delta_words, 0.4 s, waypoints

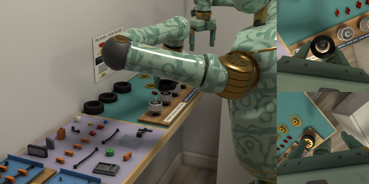R 274 428 1664, 0 100 0, 81 0 58, 110. L 91 461 1284, -13 97 22, 87 0 49, 71. Camera 558, -1 36 93, 100 1 0

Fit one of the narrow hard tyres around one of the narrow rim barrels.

R right 0 L down 31 tipaway 0 close 9
